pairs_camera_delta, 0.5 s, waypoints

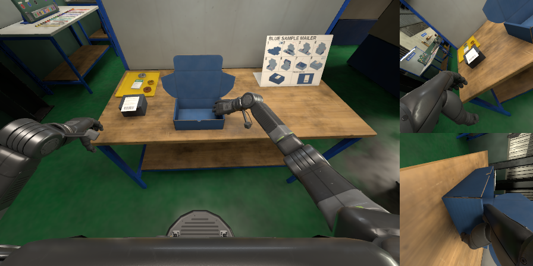R 117 -116 788, -1 -4 100, -99 11 0, 12, tips 14 35 123, 21 62 125, 5 61 125, -12 61 121, -27 60 109. L -392 21 530, -12 51 85, 13 86 -49, 77, tips 15 -1 124, 21 -93 125, 4 -92 125, -12 -93 122, -27 -92 108. Base. Head 0 52. Camera 1429, 0 -61 -79

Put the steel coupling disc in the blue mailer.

R: position x=+1 y=-34 z=-44 rotation rx=-0.1 ry=+0.1 rz=-0.1 grip=+45 thumb thumb_x=+2 thumb_y=-24 thumb_z=+1 index index_x=+0 index_y=+21 index_z=+0 middle middle_x=-1 middle_y=+21 middle_z=+1 ring ring_x=+0 ring_y=+22 ring_z=+1 little little_x=+0 little_y=+25 little_z=+0 | L: position x=-61 y=+20 z=-13 rotation rx=-0.7 ry=-10.8 rz=-19.1 grip=-1 thumb thumb_x=+0 thumb_y=+0 thumb_z=+0 index index_x=+0 index_y=+0 index_z=+0 middle middle_x=+0 middle_y=+0 middle_z=+0 ring ring_x=+0 ring_y=+0 ring_z=+0 little little_x=-1 little_y=-3 little_z=-1 | base forward=+0 left=+0 turn_left=+0.0
